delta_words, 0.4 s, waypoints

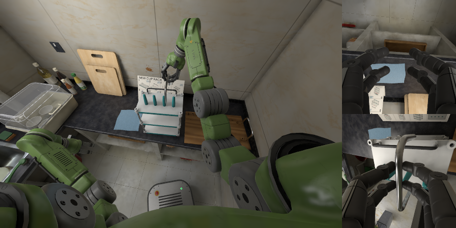R -18 412 547, -38 92 3, 92 38 -9, 7, tips 19 -11 147, 18 12 147, -18 12 146, -18 -11 146. L -484 645 218, 2 97 22, -99 -1 11, 32, tips 18 24 146, 18 -24 147, -18 -24 146, -18 24 146. Base. Camera 892, 0 81 58, 100 0 0

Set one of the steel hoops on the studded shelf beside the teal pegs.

R left 146 up 20 near 1 cw 1 close 7t500510496i500487495m500487495r500513495 L right 0t500500500i500500500m500500500r500499500 B500500500
